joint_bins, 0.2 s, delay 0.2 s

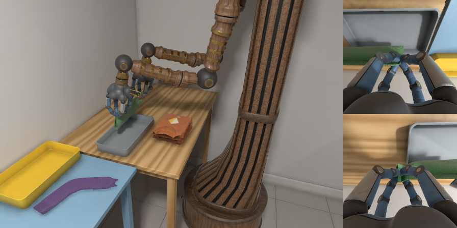R joints -58 17 21 89 -13 -95 -9, 574 142 970, 21 0 -98, 70 70 15, 9, tips 0 -13 175, 16 -2 177, 0 16 178, -13 -2 175. L joints -46 8 73 106 -1 -98 -74, 575 412 970, 21 -1 -98, -69 71 -16, 9, tips 0 13 176, 12 2 176, -2 -15 176, -11 -1 175. Torso joints 620. Base. Camera -57 1404 1580, 28 -84 -47, -94 -33 2

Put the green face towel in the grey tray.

127 136 126 116 126 132 132 0 128 128 128 128 128 128 128 128 128 128 128 128 146 136 123 121 123 130 114 0 128 130 130 132 128 131 128 124 131 124 128 131 128 128 128 128
